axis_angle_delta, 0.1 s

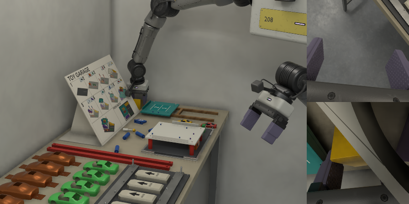R 111 -748 35, -21 -15 -97, 58 -82 0, 50. L 466 198 262, 54 -19 -82, -34 -94 0, 94. Base. Camera 1451 893 724, -62 -72 -31, -76 65 2

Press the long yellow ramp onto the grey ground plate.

right position: 0.0 0.0 0.0; rotation: 0.56 -0.45 -0.70 0.1; gripper: 1.0
left position: 0.0 0.0 0.0
base: 0.0 0.0 0.0
